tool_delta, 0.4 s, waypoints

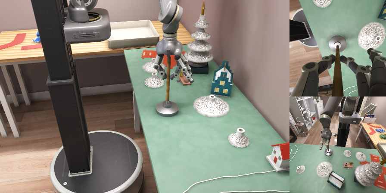R 98 591 1066, 0 100 0, 99 0 -14, 11, tips 0 -18 176, 30 98 175, 0 16 178, -30 104 173. Camera 793, -1 55 83, 100 2 0

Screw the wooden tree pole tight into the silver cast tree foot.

R499500506500500602489t500508496i500497501m500488496r500504498
